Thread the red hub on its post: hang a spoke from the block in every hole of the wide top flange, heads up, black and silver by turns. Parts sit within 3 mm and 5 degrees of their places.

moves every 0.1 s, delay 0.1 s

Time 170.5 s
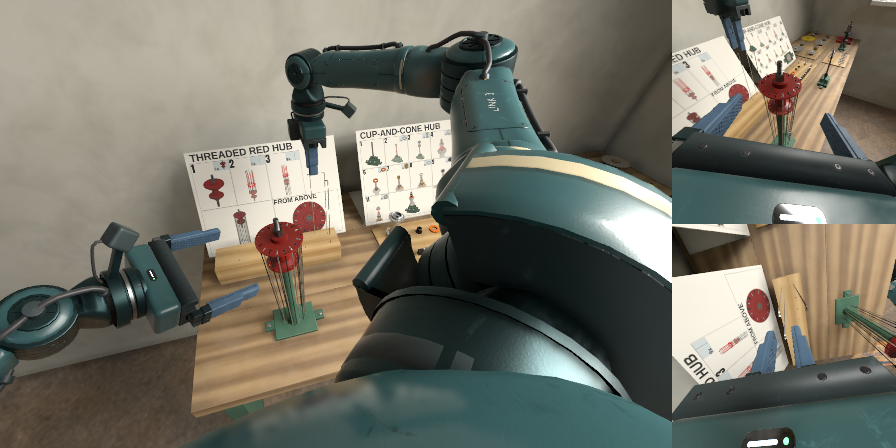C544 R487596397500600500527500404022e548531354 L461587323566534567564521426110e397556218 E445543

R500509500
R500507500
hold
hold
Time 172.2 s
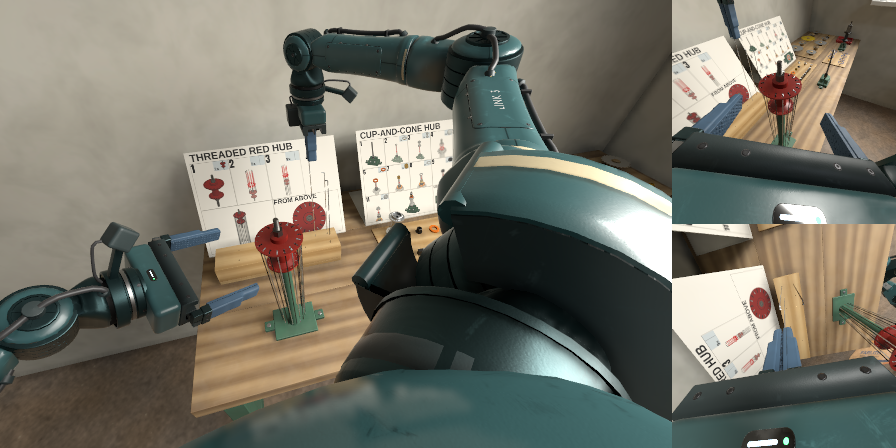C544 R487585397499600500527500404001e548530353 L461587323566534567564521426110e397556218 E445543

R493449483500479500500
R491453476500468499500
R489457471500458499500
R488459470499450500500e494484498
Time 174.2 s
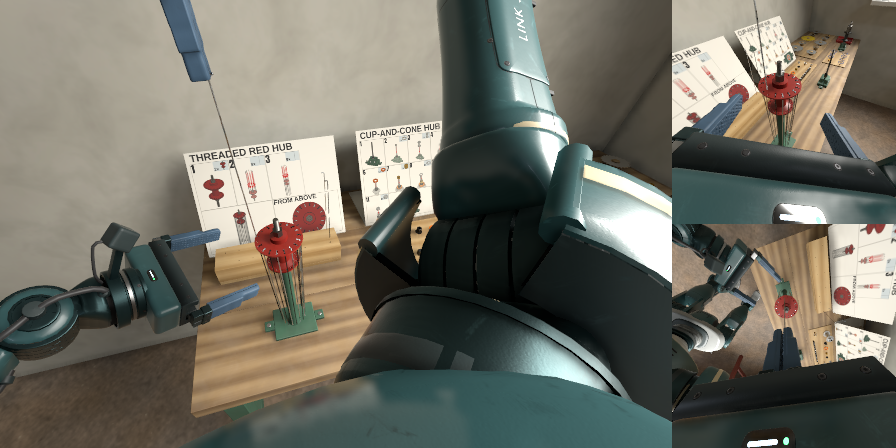C544 R464527336504600501478500597001e532497343 L461587323566534567564521426110e397556218 E445543

hold
hold
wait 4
R500501500
R499503499
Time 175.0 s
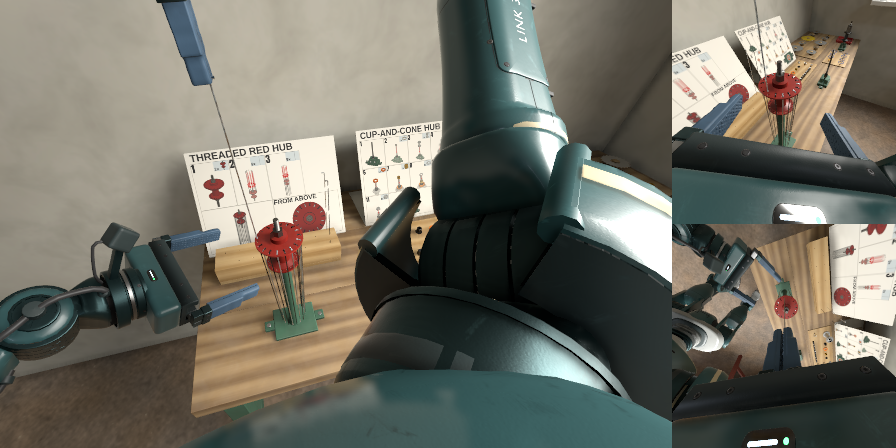C544 R464527336504600501477500597001e532497343 L461587323566534567564521426110e397556218 E445543

R499504499
R500505499
R500506500
R500506500
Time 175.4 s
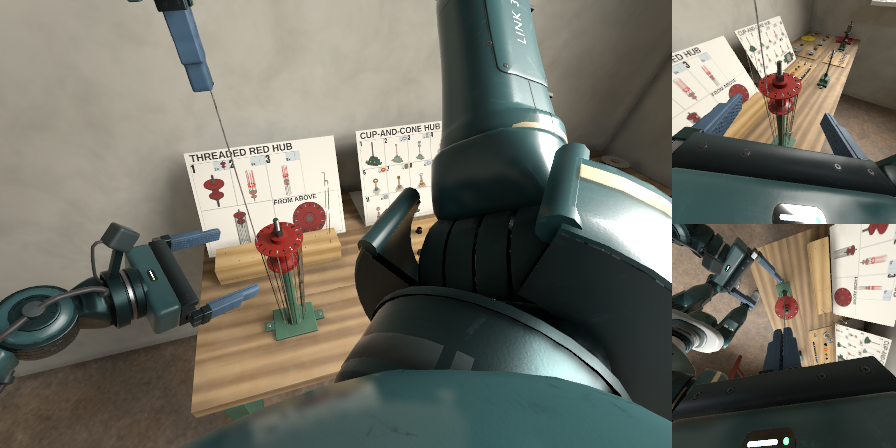C544 R464529335504600501478500597001e533498344 L461587323566534567564521426110e397556218 E445543

hold
hold
hold
R500508500
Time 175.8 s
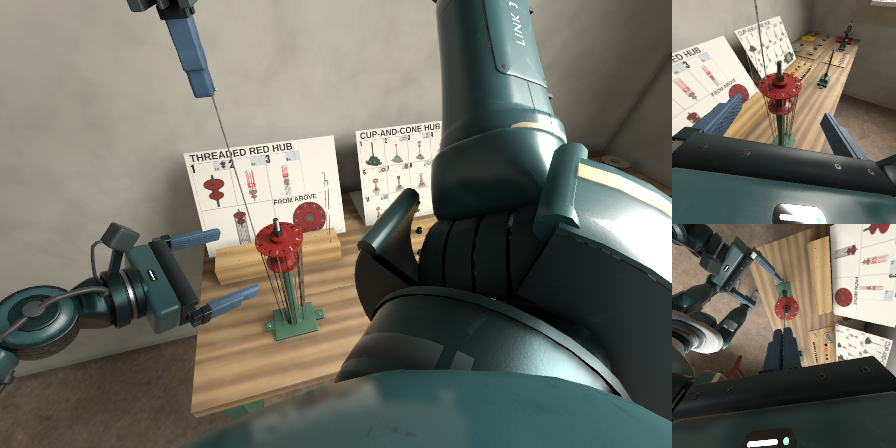C544 R464531335504600501478500597001e533498344 L461587323566534567564521426110e397556218 E445543

R501519500
R501533501
R501543501e507515508
R501550501e507516508
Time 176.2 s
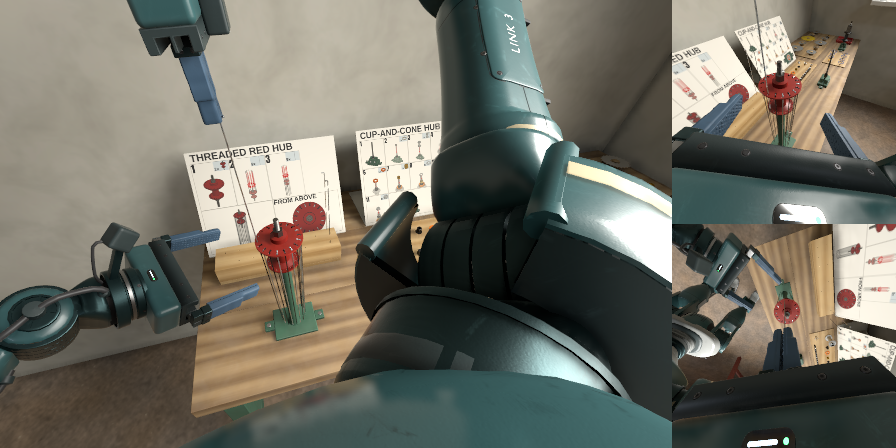C544 R464541335504600501478500597001e534502346 L461587323566534567564521426110e397556218 E445543

R501553501e505518508
R501553501e504518508
R501554501
R501553501
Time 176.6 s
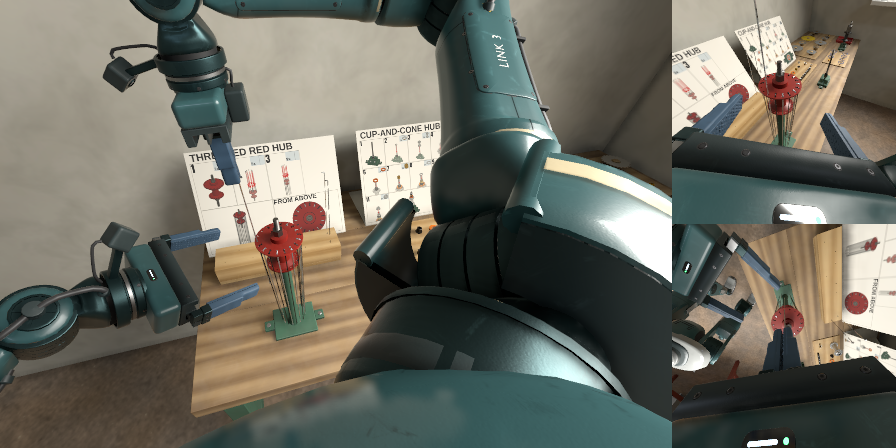C544 R465563336504600501478500597001e536509350 L461587323566534567564521426110e397556218 E445543

R501552501
R501546500e497514505
R501538500e496509503
R500527500
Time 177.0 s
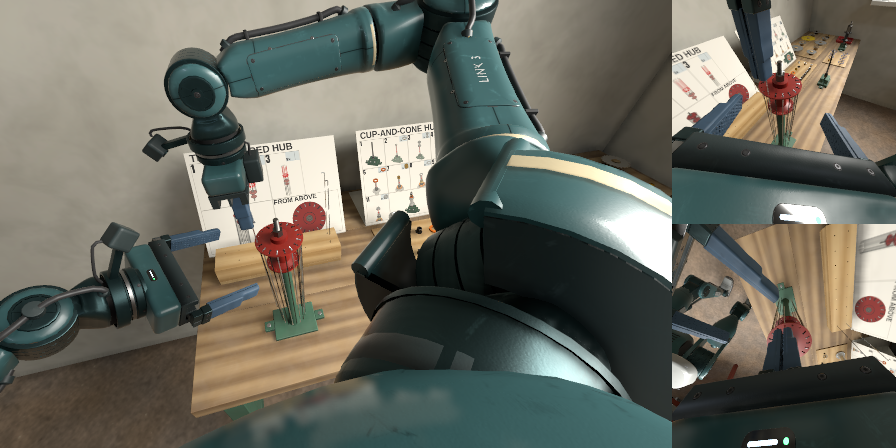C544 R465586336504600501478500597001e535517353 L461587323566534567564521426110e397556218 E445543

R500518500
R500509500
hold
hold
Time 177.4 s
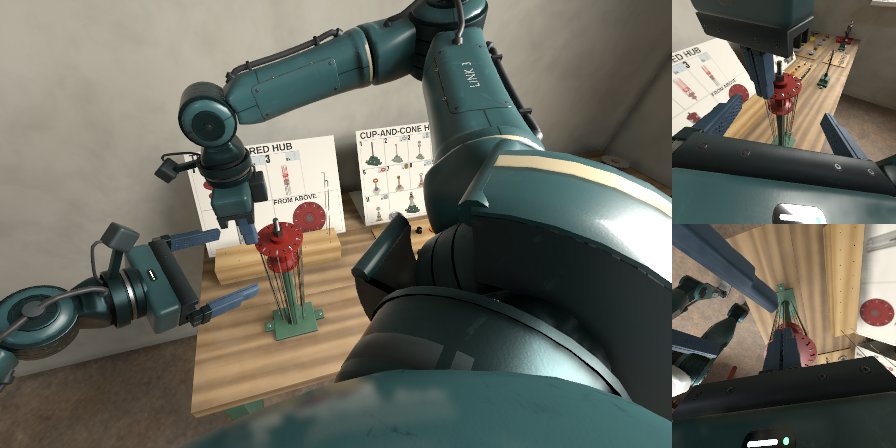C544 R465591336504600501478500597001e534519353 L461587323566534567564521426110e397556218 E445543

hold
hold
R500500500500500500521
hold
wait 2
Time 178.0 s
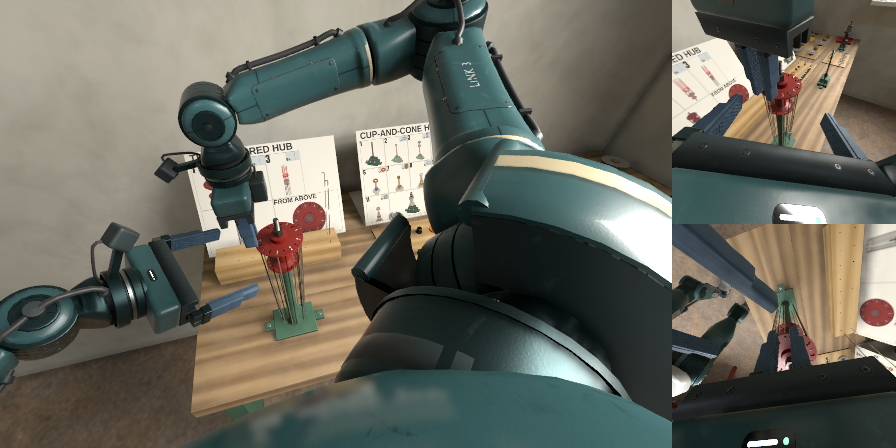C544 R465591336504600501478500597020e534519353 L461587323566534567564521426110e397556218 E445543

hold
hold
R500495500
R500487500
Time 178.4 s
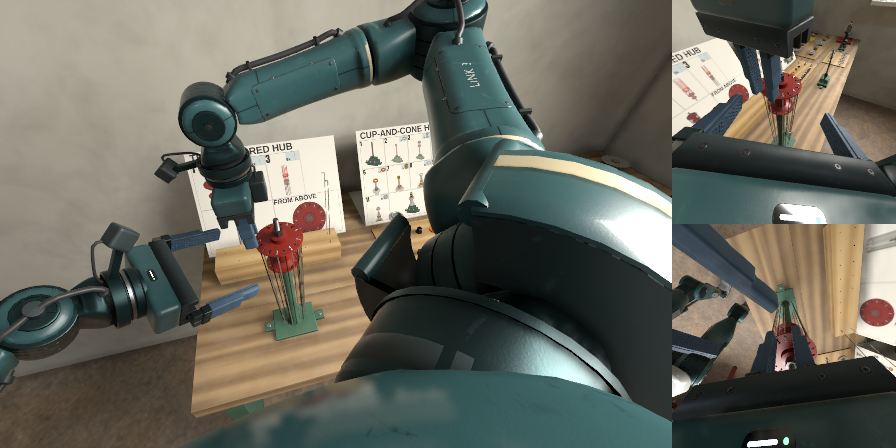C544 R466591336504600501478500597022e534519353 L461587323566534567564521426110e397556218 E445543

R500478501
R502470502
R505471507500504500500
R509481515500510500500
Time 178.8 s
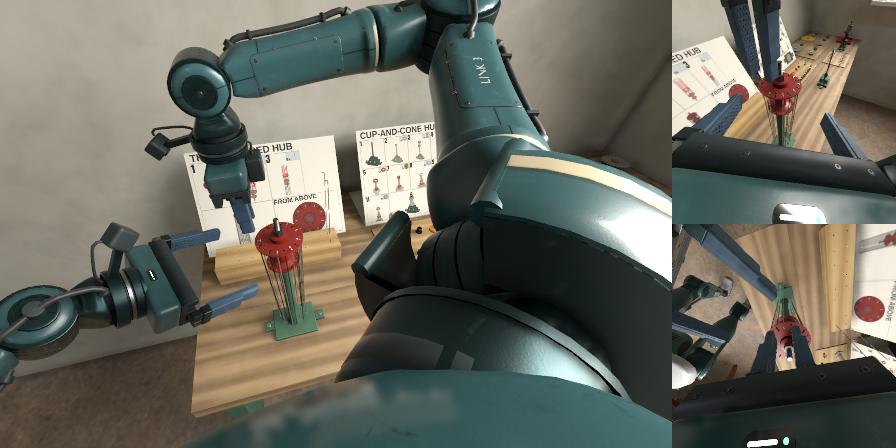C544 R466580337504600501480500598022e537517353 L461587323566534567564521426110e397556218 E445543

R514491524500521501500e520503498
R519497531500533501500
R521501535500543501500e525519500
R522503537500551500500e524522500
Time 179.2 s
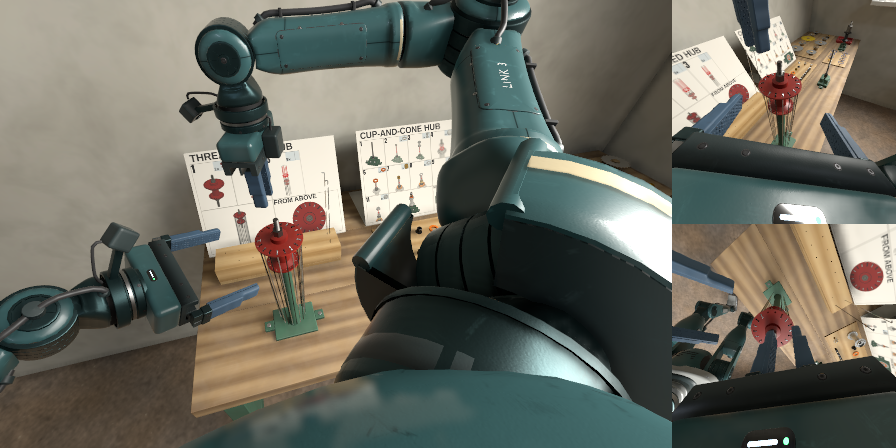C544 R473577347503600500516500599022e544519352 L461587323566534567564521426110e397556218 E445543

R523505537500554500500e521517498
R523505537501555501500e520512496
R522506537501556501500
R522506537501555500500
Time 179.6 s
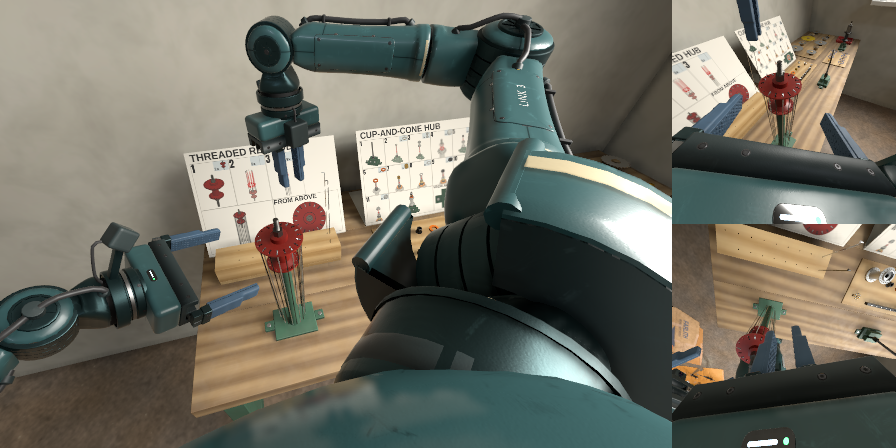C544 R482579363501600498582500557022e554526351 L461587323566534567564521426110e397556218 E445543

R522507537501555500500
R522507537501555500500
R521508535501555500500
R520510533501555500500
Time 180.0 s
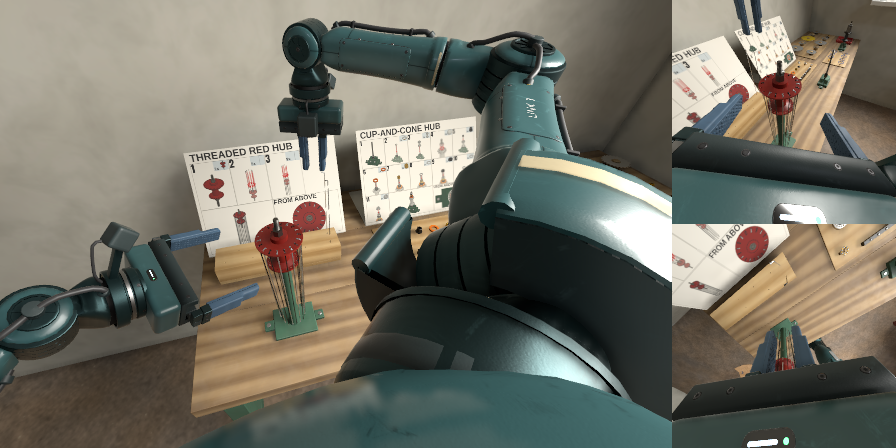C544 R492582379500600499598500479022e560531350 L461587323566534567564521426110e397556218 E445543

R517514528501554500500
R512519520501552500500
R507521512501545500500
R504520507501535500500
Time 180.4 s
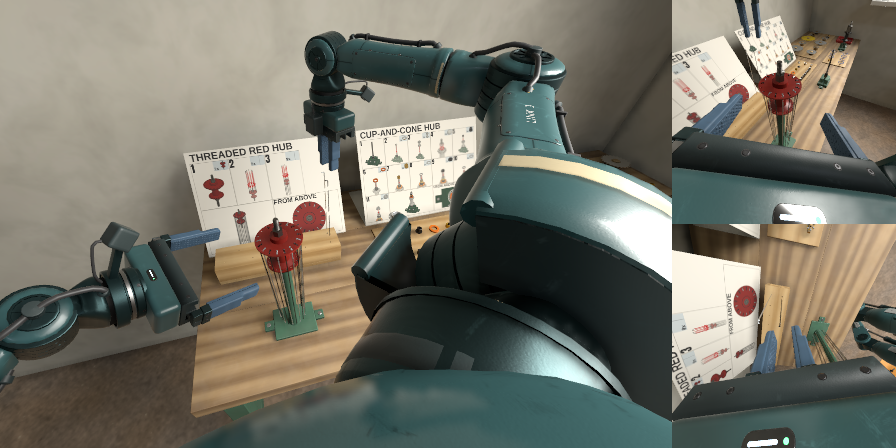C544 R498589390500600499554500416022e561534350 L461587323566534567564521426110e397556218 E445543

R501516503501523500500
R500511501500512500500
R500506500500504500500
R500503500500501500500
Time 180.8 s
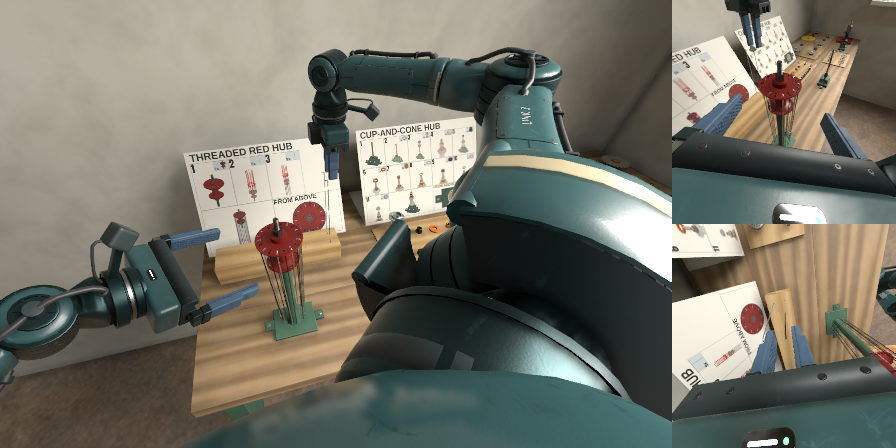C544 R499595391500600500527500404022e561535350 L461587323566534567564521426110e397556218 E445543

hold
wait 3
R499504499
R498508499
R499509499
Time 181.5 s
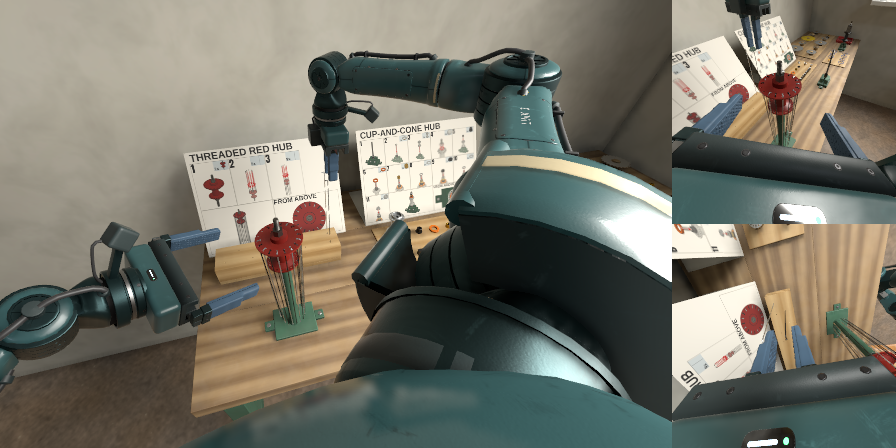C544 R499596391500600500527500404022e561535350 L461587323566534567564521426110e397556218 E445543

R500506500
R500504500
hold
hold
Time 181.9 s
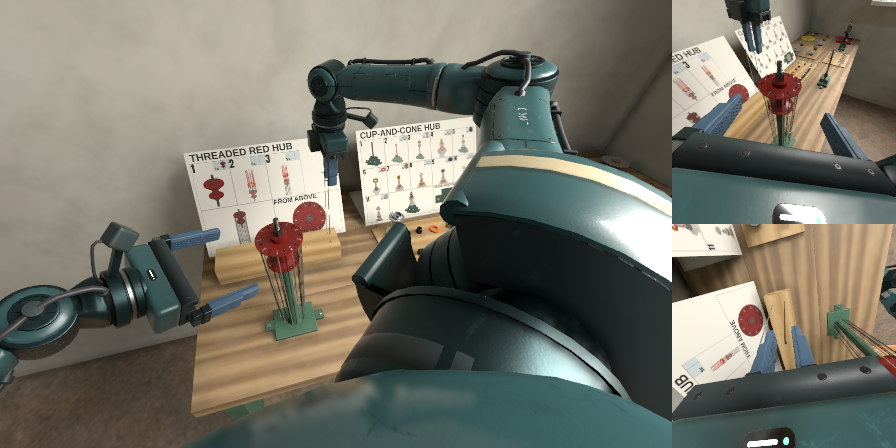C544 R498599391500600500527500404022e560535350 L461587323566534567564521426110e397556218 E445543

hold
R500499500500500500478
hold
R500500500
hold
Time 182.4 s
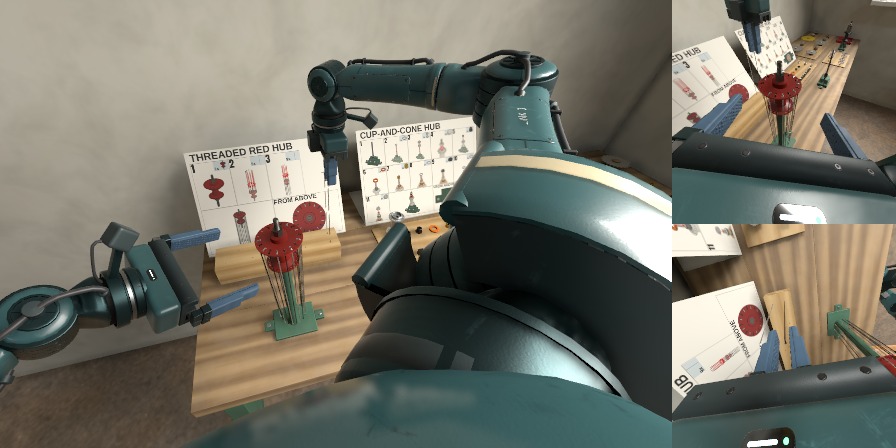C544 R498599391500600500527500404011e560535350 L461587323566534567564521426110e397556218 E445543

hold
hold
R500496500
R500487500
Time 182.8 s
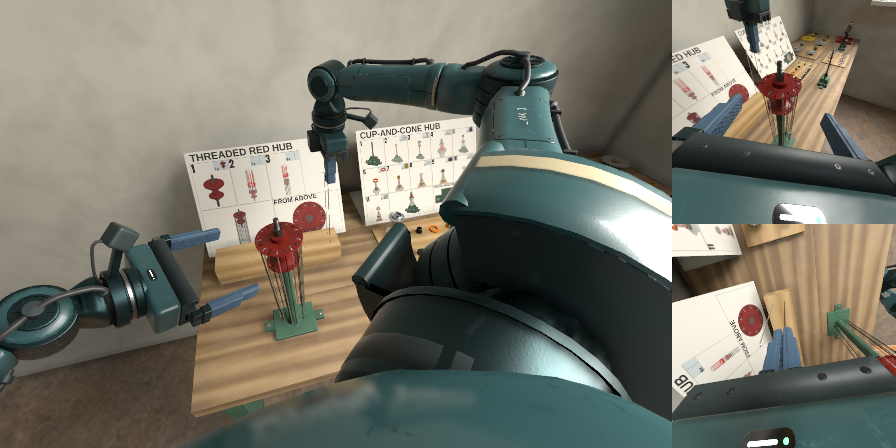C544 R498599391500600500527500404001e560535350 L461587323566534567564521426110e397556218 E445543

R500473500
R500457500
R498447496500496500500
R494444490500489500500
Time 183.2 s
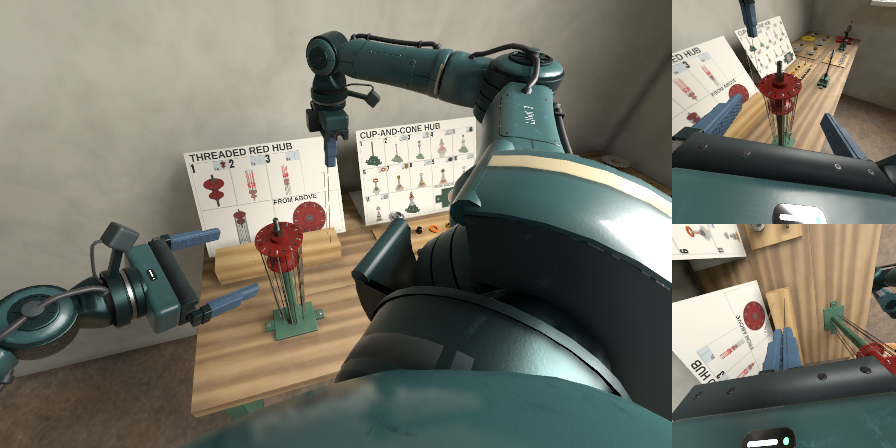C544 R498585391500600500528500404001e561534350 L461587323566534567564521426110e397556218 E445543

R489445484500478500500
R483449477500465500500e489482502
R480451473499454500500e486478502
R479452472499448499500e482477502
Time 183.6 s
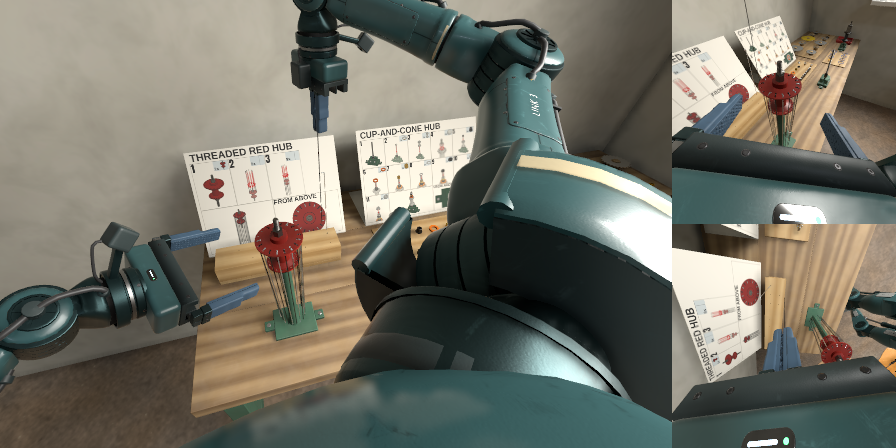C544 R493562383499600500563501422001e558529350 L461587323566534567564521426110e397556218 E445543

R478453472499446499500e480477501
R478453471499445500500e478476500
R477452470499444500500e476472498
R476453469499445500500e475464493
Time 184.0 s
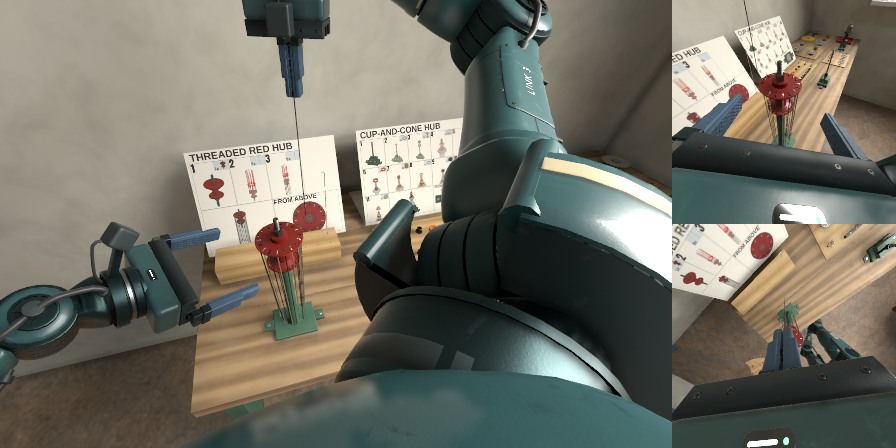C544 R483541371500600499600500492001e550519351 L461587323566534567564521426110e397556218 E445543

R473458467499445499500e474461489
R469466462500445499500e473465488
R468478459499446499500e474470487
R469490460499446499500e478475487
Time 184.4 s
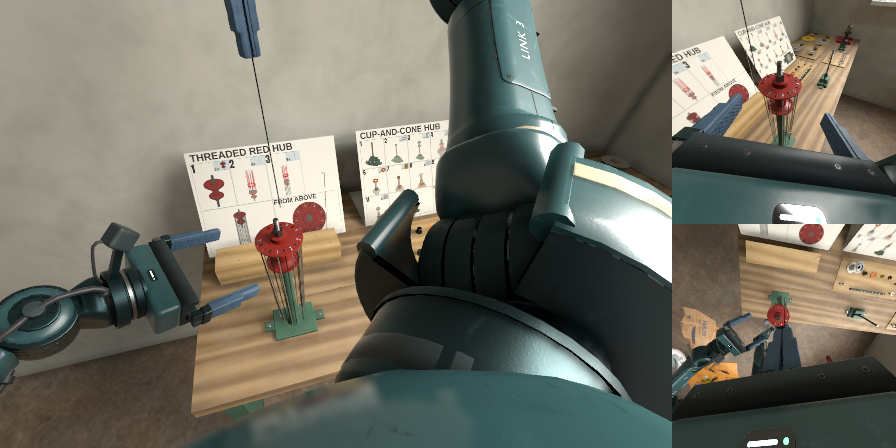C544 R471525355502600499574499567001e538504347 L461587323566534567564521426110e397556218 E445543

R477499464499452499500e485482489
R489504471500463500500e494492495
R497507481500475500500
R501510490499486500500
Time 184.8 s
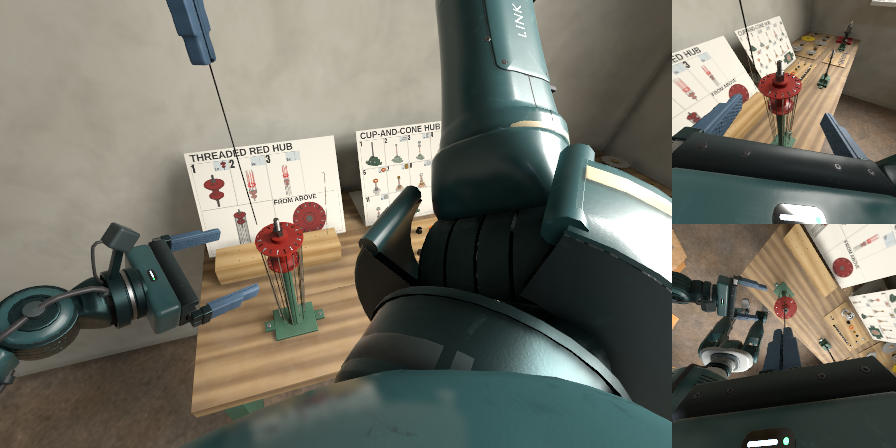C544 R463524341503600500519499598001e532496343 L461587323566534567564521426110e397556218 E445543

R501510497499495500500
hold
hold
hold
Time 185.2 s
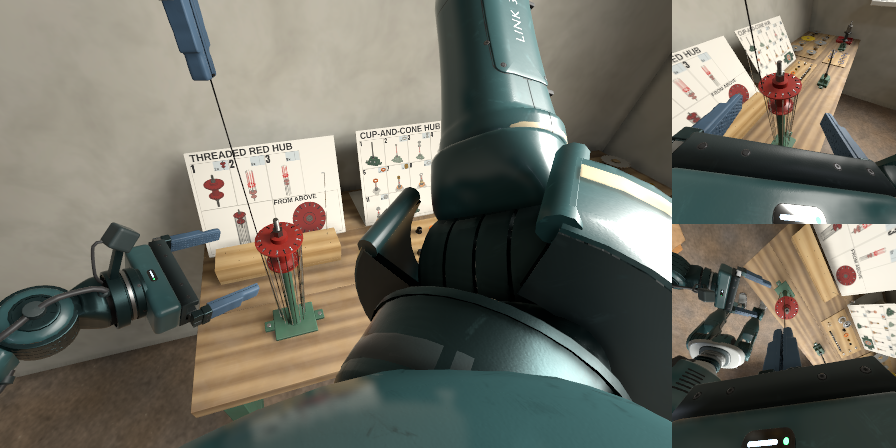C544 R463527340503600500511500599001e532497344 L461587323566534567564521426110e397556218 E445543

R500500500
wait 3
R500501500
R500503501
R500504501
R501505500
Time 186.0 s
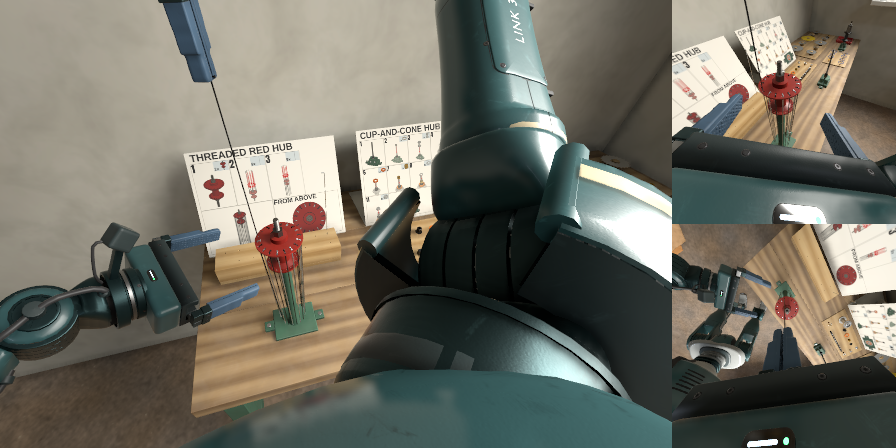C544 R463528340503600499512500599001e532498344 L461587323566534567564521426110e397556218 E445543

R501506500
R500506500
hold
hold
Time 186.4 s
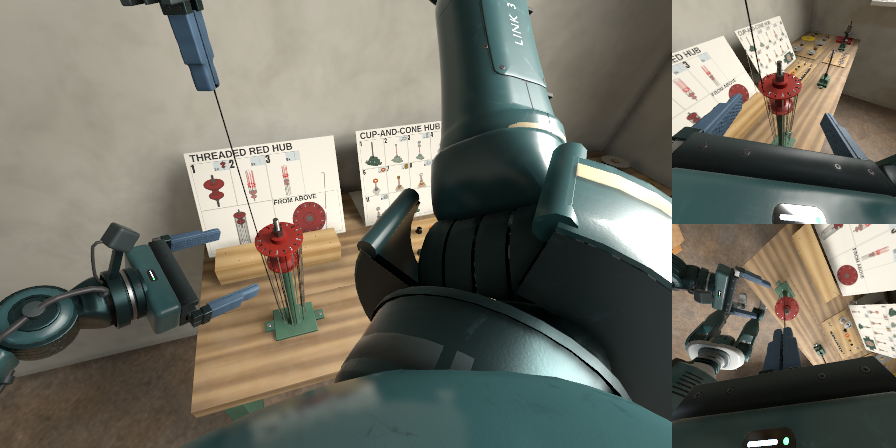C544 R464531340504600499512500599001e533499344 L461587323566534567564521426110e397556218 E445543

hold
R500501500
R500508500
R500518500
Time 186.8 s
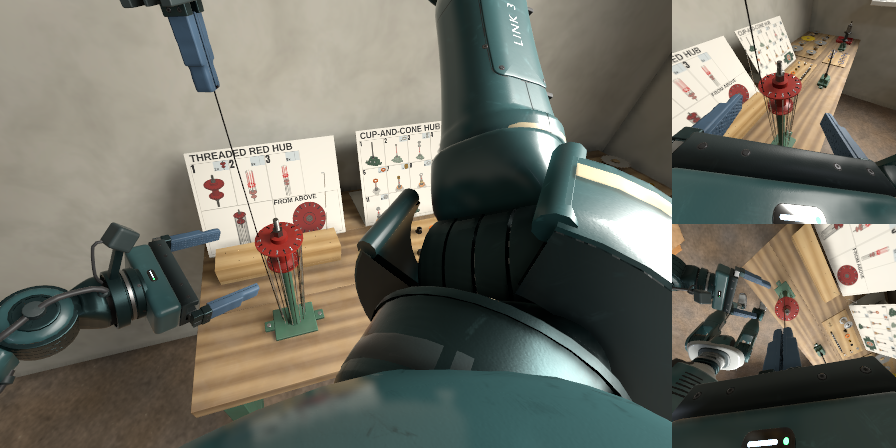C544 R463531340503600499512500599001e533499345 L461587323566534567564521426110e397556218 E445543

R501532501e507511506
R501544500e508514507
R501550500e507518509
R501552500e506519509
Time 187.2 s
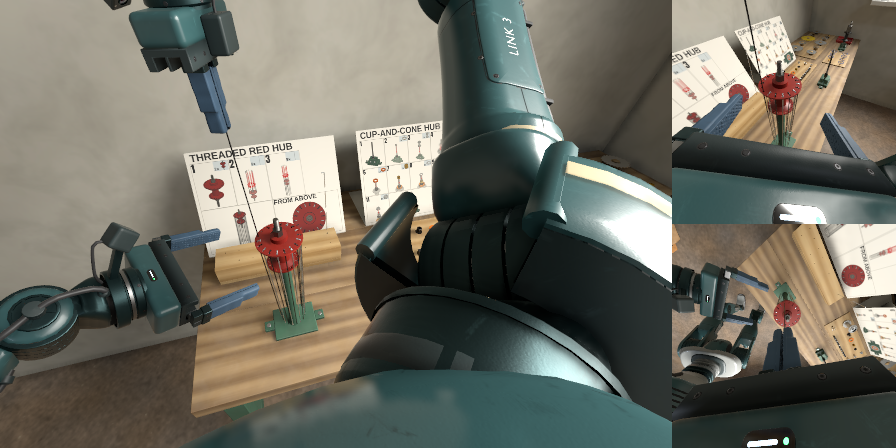C544 R464546340504600500512500599001e535503347 L461587323566534567564521426110e397556218 E445543

R501554501e504519508
R501554500e503519508
R501553500e501517507
R501551500
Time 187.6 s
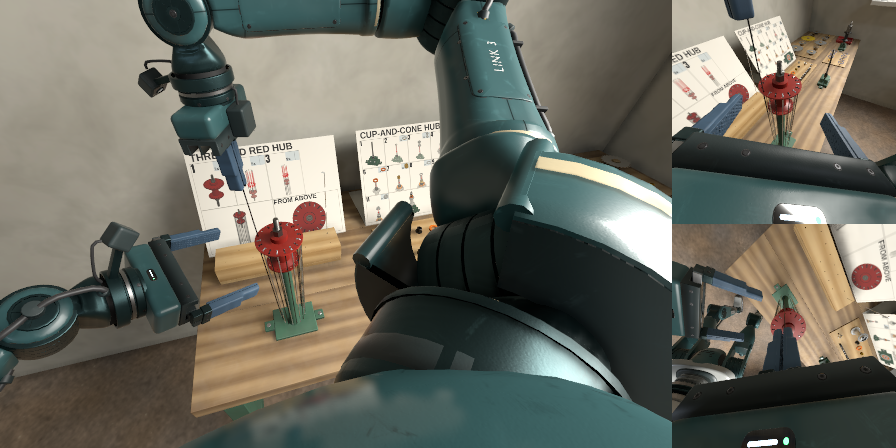C544 R464569340504600499512500599001e536511351 L461587323566534567564521426110e397556218 E445543

R501546500
R501539500
R501527500e499517505
R500517500
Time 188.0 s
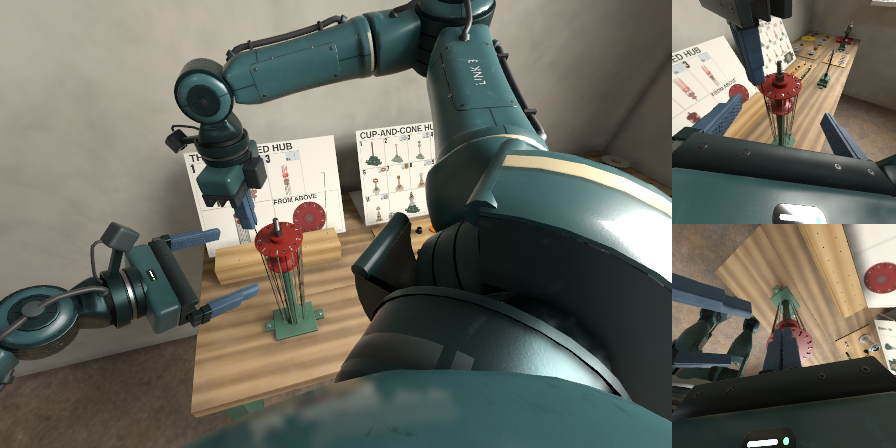C544 R465588339504600499512500599001e535518353 L461587323566534567564521426110e397556218 E445543

R500509500
hold
R500500500
hold
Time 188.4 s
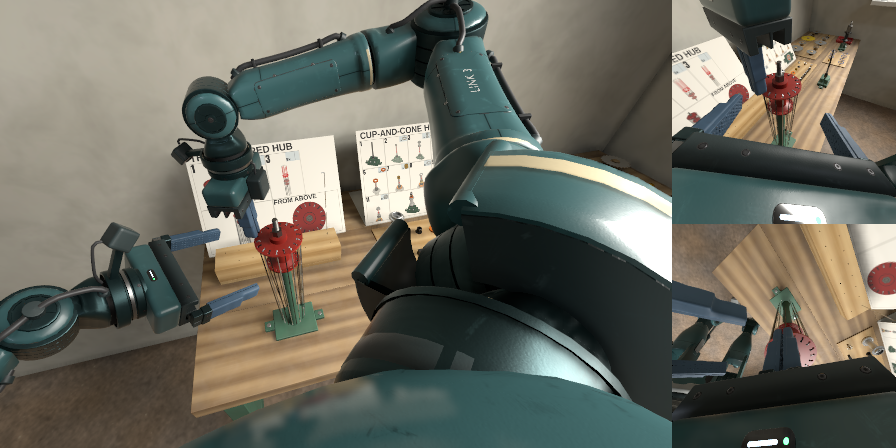C544 R465591339504600499512500599001e535522354 L461587323566534567564521426110e397556218 E445543

hold
R500500500500500500521
hold
hold
hold
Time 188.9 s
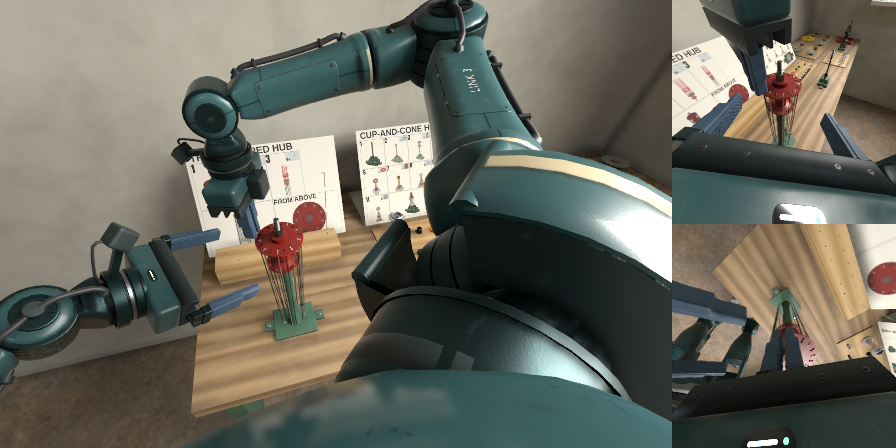C544 R465591340504600499512500599010e535522354 L461587323566534567564521426110e397556218 E445543

hold
hold
R500495500
R500487500
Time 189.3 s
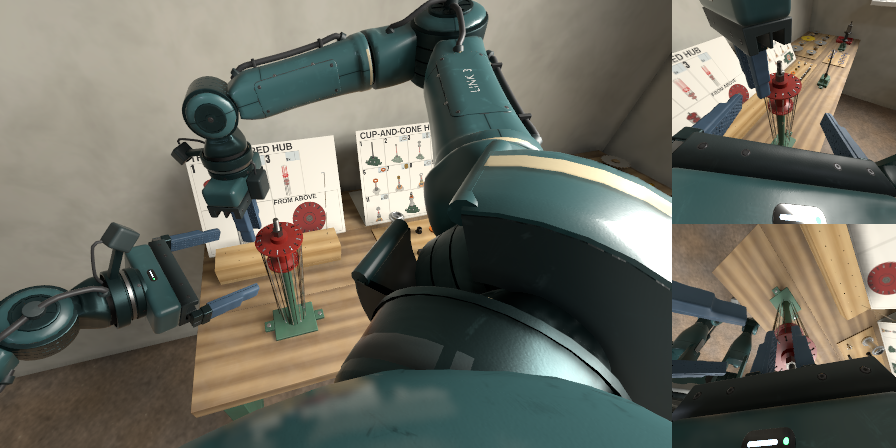C544 R465591340504600499512500599022e535522354 L461587323566534567564521426110e397556218 E445543

R500477501
R501469503
R505471509500505500500
R510481519500512500500
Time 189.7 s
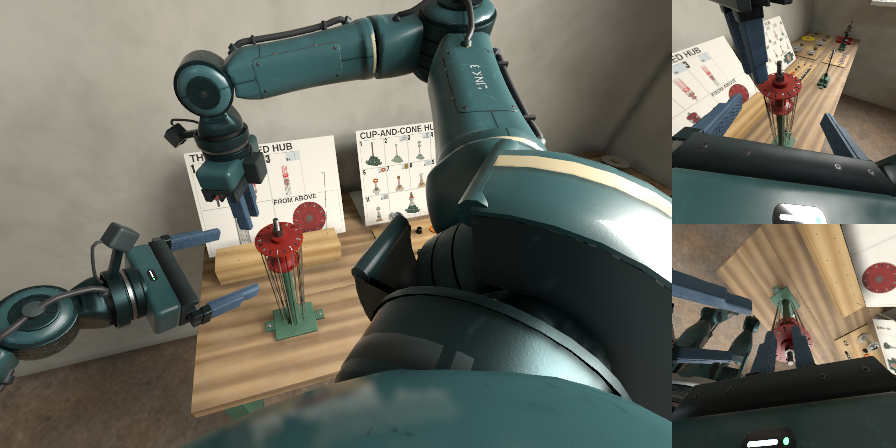C544 R465582340503600499512500599022e537520353 L461587323566534567564521426110e397556218 E445543

R516492530500524500500
R520499538500536501500e522508498
R522503542501546501500e524508497
R522505543501552501500e521510497
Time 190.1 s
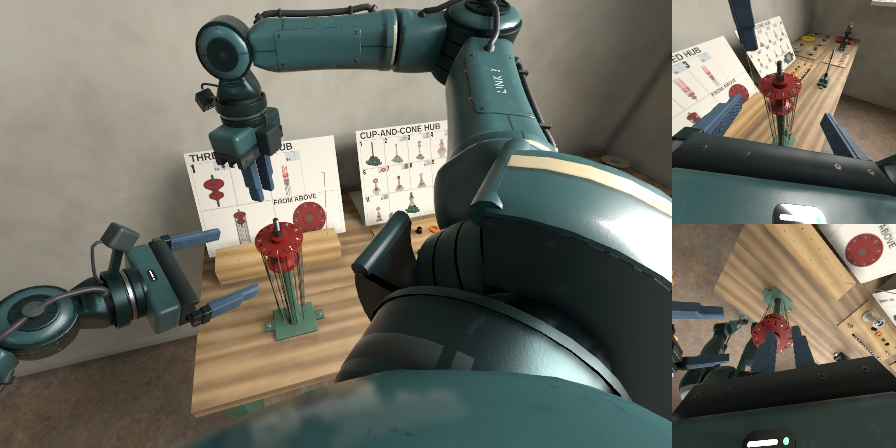C544 R471577352503600498544500590022e545521353 L461587323566534567564521426110e397556218 E445543

R523506544501554500500e517512498
R523506544501554500500e513514499
R523507544501554500500
R522507543501554501500
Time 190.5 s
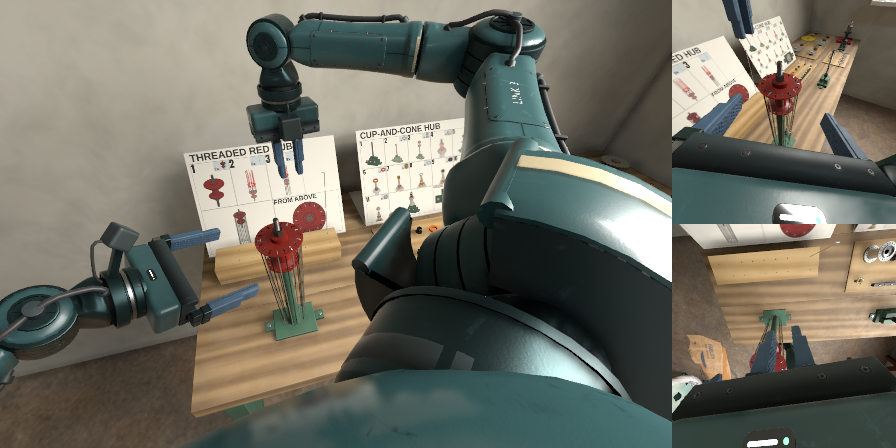C544 R481580371501600498595500532022e553526352 L461587323566534567564521426110e397556218 E445543

R522507543501555500500
R522507543501555500500
R519511538501554500500
R516517531501552500500
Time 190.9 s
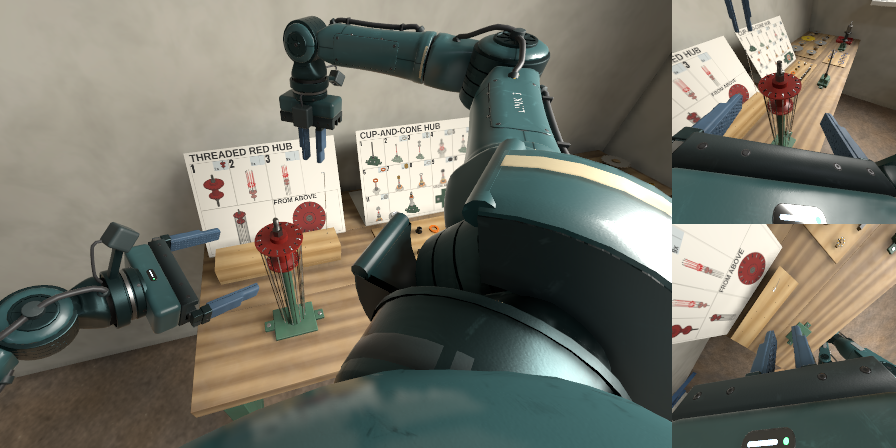C544 R491583389500600499588500453022e555530352 L461587323566534567564521426110e397556218 E445543

R511522521501546499500
R506523512501537499500
R502520505501525500500
R500515502500513500500
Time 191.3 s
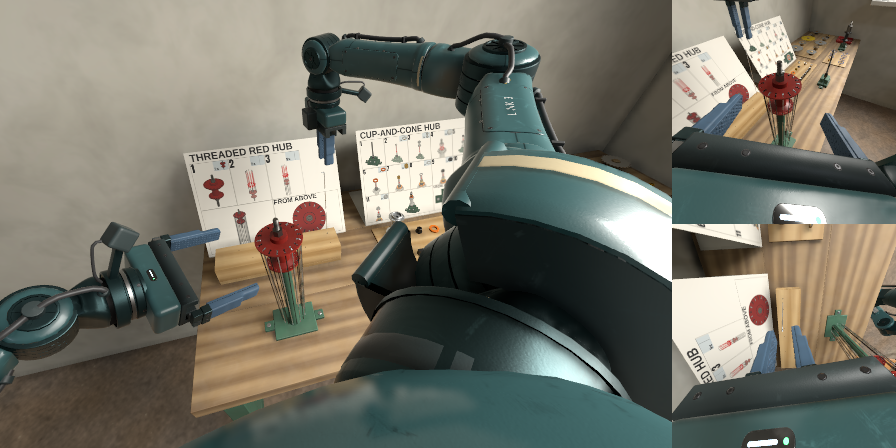C544 R496592399500600500534499406022e554532352 L461587323566534567564521426110e397556218 E445543

R500508500500505500500
hold
hold
R500500500
